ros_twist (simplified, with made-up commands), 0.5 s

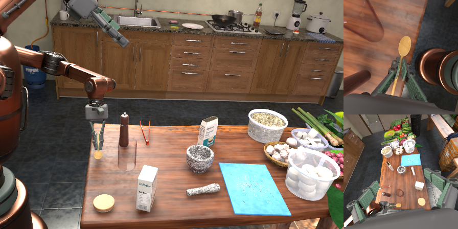R 414 -481 612, 71 -25 -66, -37 -93 -5, 138. L 456 -243 56, -12 -30 -95, -86 50 -5, 7. Camera -107 -1293 873, 61 64 -47, 76 -64 10

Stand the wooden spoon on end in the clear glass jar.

right_twist: {linear: {x: 0.000, y: 0.000, z: 0.000}, angular: {x: 0.00, y: 0.00, z: 0.00}}
right_gripper: {position: 0.138}
left_twist: {linear: {x: 0.021, y: -0.055, z: 0.225}, angular: {x: -0.58, y: 0.10, z: 0.29}}
left_gripper: {position: 0.000}
